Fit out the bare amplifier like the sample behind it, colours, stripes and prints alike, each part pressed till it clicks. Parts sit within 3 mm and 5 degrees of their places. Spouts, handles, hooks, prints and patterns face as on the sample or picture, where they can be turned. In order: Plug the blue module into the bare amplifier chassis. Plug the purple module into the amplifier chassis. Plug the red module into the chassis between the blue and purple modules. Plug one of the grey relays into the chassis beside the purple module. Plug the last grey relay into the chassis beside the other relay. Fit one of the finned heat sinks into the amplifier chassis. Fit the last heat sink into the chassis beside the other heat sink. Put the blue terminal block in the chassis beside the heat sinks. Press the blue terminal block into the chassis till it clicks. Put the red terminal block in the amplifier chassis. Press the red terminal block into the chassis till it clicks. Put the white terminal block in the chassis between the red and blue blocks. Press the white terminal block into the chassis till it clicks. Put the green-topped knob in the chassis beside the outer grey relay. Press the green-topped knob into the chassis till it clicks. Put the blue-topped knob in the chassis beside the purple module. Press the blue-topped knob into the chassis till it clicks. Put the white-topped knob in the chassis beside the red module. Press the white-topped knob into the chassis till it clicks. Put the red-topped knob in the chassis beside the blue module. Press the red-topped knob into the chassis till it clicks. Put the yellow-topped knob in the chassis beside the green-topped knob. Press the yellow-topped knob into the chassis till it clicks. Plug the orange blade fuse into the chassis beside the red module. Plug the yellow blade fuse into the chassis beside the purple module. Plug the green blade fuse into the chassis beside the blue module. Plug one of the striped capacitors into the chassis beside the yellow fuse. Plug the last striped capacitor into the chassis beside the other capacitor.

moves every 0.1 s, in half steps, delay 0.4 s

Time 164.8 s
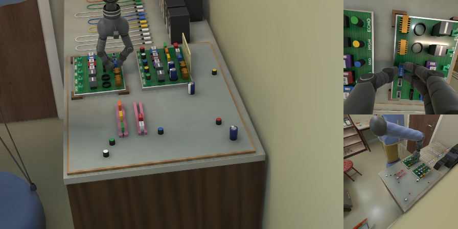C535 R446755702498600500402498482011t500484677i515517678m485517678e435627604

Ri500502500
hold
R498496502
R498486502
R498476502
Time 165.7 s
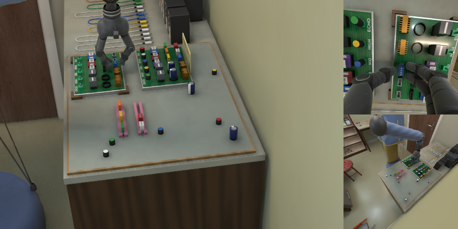C535 R446755702498600500402498482023t500476677i515522678m485522678e434627603

R478508499
R492514502
R498516502
R498520502
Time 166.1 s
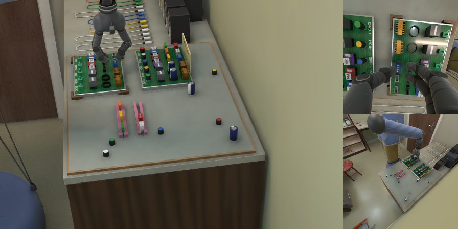C535 R443750701499600500402499482023t500476677i515522678m485522678e433624601

R496526502
R496532502t500498502e506518508
Rt500497503e506518508
Rt500495504
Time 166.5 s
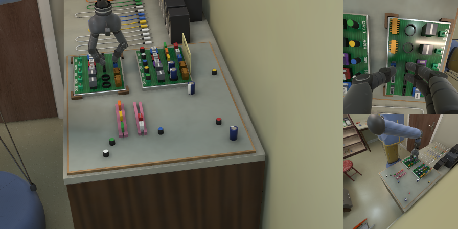C535 R441752701501600500402501482022t500478676i515522678m485522678e433625601

Rt500494505
Rt500493505
R492526500t500492506
R492510500t500491506
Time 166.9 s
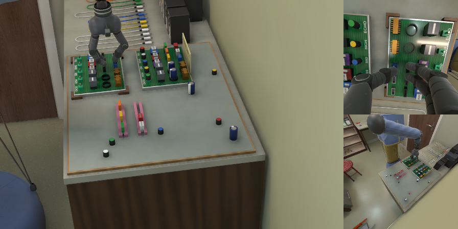C535 R441752701503600501402503482020t500480674i515522678m485522678e433625602

R492494500
R496488500t500491504
R500482498
R507474480t500500499
R516472459t500504497
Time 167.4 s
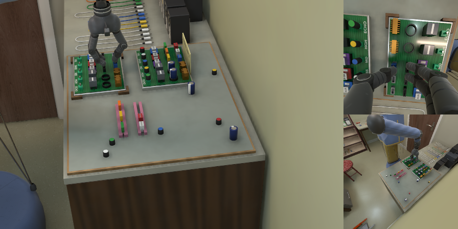C535 R441752701502600501402502482022t500478677i515522678m485522678e433624601

R528482431t500505497e481490439
R537492410e476494421
R543498398t500502499e473502412
R543500396
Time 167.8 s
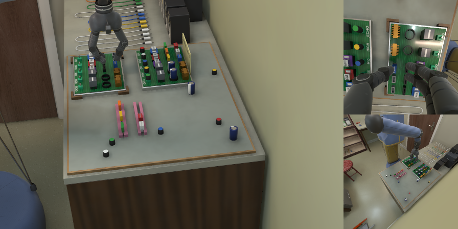C535 R442748698500600500402500482028t500472679i515522678m485522678e432623599

R543498396
R543496396
R543496396498502498500e466502430
R544498394e463502432
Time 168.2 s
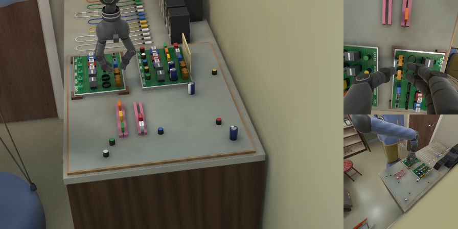C535 R451746677499600501402500482024t500476677i515522678m485522678e427621582

R545498396e465508436
R543504396e467512440
R539514406e475518451
R532524424e484522463
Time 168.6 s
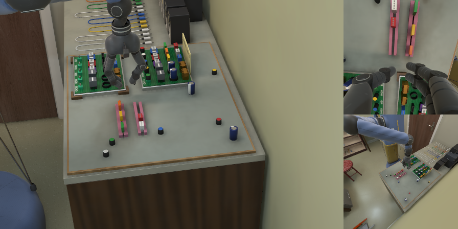C535 R461746653500600500402500483023t500476677i515522678m485522678e419622563

R521524451
R511514477
R502506492
hold
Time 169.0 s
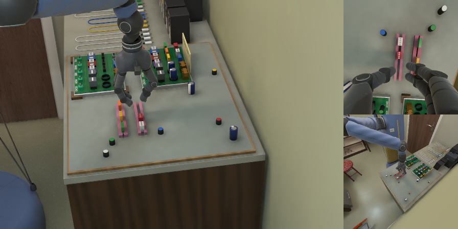C535 R471749631500600501402500483023t500476677i515522678m485522678e411624550

hold
hold
R498506502
R498516502
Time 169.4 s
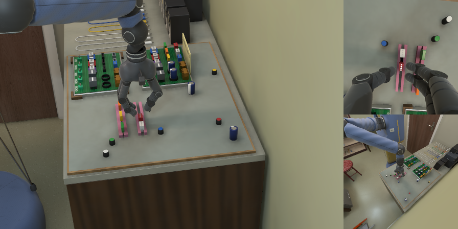C535 R473752626500600500402500483023t500476677i515522678m485522678e410626547

R498522502500502500500
R498524502
R498518502
R498512502
